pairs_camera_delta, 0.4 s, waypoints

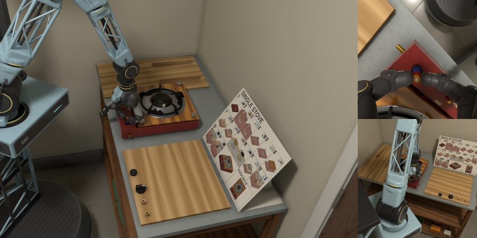R -225 1 1747, -7 74 67, -86 -39 34, 10, tips 0 -19 158, 30 106 171, 0 14 160, -30 105 171. Base. Camera 1247, 8 -75 -65

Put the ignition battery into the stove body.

position x=-1 y=+8 z=+7 rotation rx=+0.1 ry=+0.4 rz=+0.6 grip=-10 thumb thumb_x=+0 thumb_y=+2 thumb_z=-1 index index_x=+0 index_y=+0 index_z=+0 middle middle_x=+0 middle_y=-4 middle_z=-2 ring ring_x=+0 ring_y=+0 ring_z=+0 | base forward=+0 left=+0 turn_left=+0.0
